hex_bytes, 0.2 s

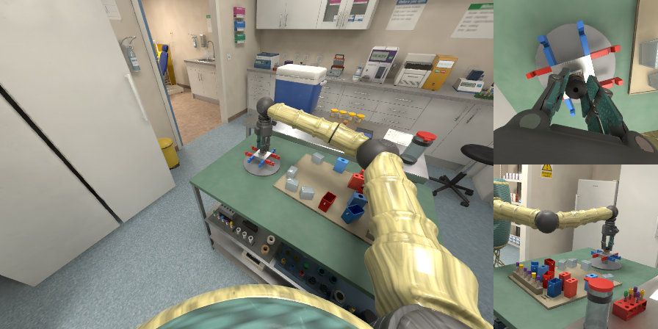R 91 519 773, 1 100 0, 37 0 -93, 31. Base. Head -12 40. Camera 642, 0 64 77, 100 0 0

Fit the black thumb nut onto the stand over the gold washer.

8008008007F87FFCC7C2E800800800800800
